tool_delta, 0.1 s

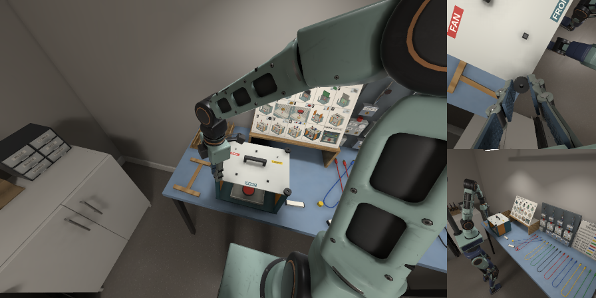R -26 515 333, 0 100 -1, 45 -1 -89, 25. Base. Head 15 49. Camera 727, 0 75 66, 100 0 0

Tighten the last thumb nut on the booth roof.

R500499500500500501511 B500500500
